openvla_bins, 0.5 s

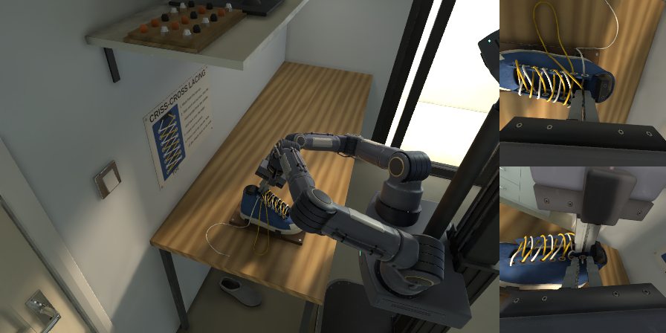R 58 71 1274, -57 77 -28, -77 -62 -14, 13. L 49 86 1244, -34 62 71, -87 -49 1, 3. Base. Camera 1047, 0 -76 -65

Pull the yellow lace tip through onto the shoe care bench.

127 128 128 128 128 128 20 128 128 128 128 128 128 7 128 128 128
